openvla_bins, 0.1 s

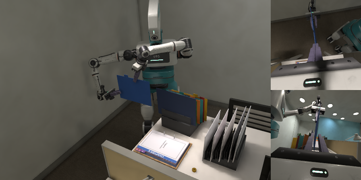R -118 12 1812, 69 -18 -70, -57 46 -68, 20. L -1 -72 1657, -23 70 67, 56 -47 68, 0. Base. Camera 1891, -11 -86 -50

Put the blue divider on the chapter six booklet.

129 128 128 128 128 128 1 128 128 128 128 128 128 0 128 128 128
